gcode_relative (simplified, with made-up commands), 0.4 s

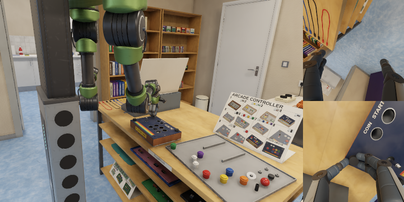R 525 193 875, -1 -1 -100, -86 -51 1, 17, tips 0 -19 144, 12 15 145, -12 15 145. L 166 595 941, 16 53 -83, -85 -36 -39, 126, tips 0 75 145, 12 -74 147, -12 -74 147. Base. Camera -236 -837 1366, 55 78 -29, 82 -57 4

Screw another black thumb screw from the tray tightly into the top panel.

T1 G91 G1 X-0.6 Y-1.6 Z-0.4 A-0.3 B0.1 C-42.9 S0.0
T1 M100 (thumb) 0.0 13.3 -6.5
T1 M100 (index) 0.0 -11.7 -5.1
T1 M100 (middle) 0.0 -11.6 -5.1
